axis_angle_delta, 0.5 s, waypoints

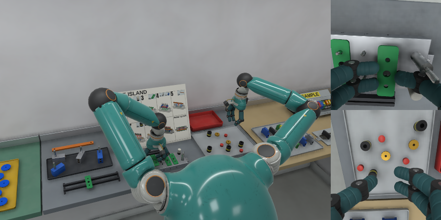R 434 -335 156, 0 0 -100, 100 2 0, 22, tips 0 -20 145, 12 19 146, -12 19 147. L 386 101 47, 2 0 -100, -1 100 0, 18, tips 0 19 129, 12 -16 131, -12 -16 131. Base. Camera -485 438 982, 76 -32 -57, -35 -94 7

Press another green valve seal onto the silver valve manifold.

right position: 0.0 0.1 0.0; rotation: -0.45 -0.51 0.74 0.3; gripper: 2.2; thumb: 0.0 -0.1 0.0; index: 0.0 0.1 0.0; middle: 0.0 0.0 0.0
left position: 0.0 0.0 -0.8; gripper: 0.3; thumb: 0.0 -0.3 -0.1; index: 0.0 0.2 -0.2; middle: 0.0 0.2 -0.2
base: 0.0 0.0 0.0
